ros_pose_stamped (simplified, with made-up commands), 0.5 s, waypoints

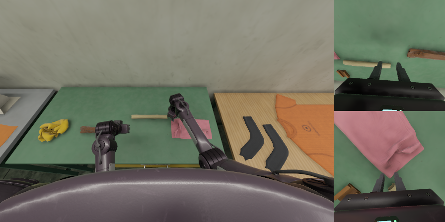R 535 -55 936, 0 0 -100, -80 60 0, 27. L 416 260 1011, 42 0 -91, 1 100 0, 40. Base. Head 0 56. Camera 126 1 1643, 56 0 -83, 0 -100 0
right_pose: {position: {x: 0.5354, y: -0.0549, z: 0.9358}, orientation: {x: 0.445, y: -0.895, z: 0.000, w: 0.002}}
right_gripper: {position: 0.0272}
left_pose: {position: {x: 0.4160, y: 0.2601, z: 1.0112}, orientation: {x: 0.003, y: 0.976, z: -0.001, w: 0.216}}
left_gripper: {position: 0.0398}
base: {forward: 0.0000, left: 0.0000, turn_left: 0.000}
head: {pan: -0.002, tilt: 0.978}

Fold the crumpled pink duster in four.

right_pose: {position: {x: 0.5482, y: -0.0545, z: 0.9363}, orientation: {x: 0.690, y: -0.723, z: -0.001, w: 0.000}}
left_pose: {position: {x: 0.4162, y: 0.2601, z: 1.0111}, orientation: {x: 0.003, y: 0.976, z: -0.001, w: 0.216}}
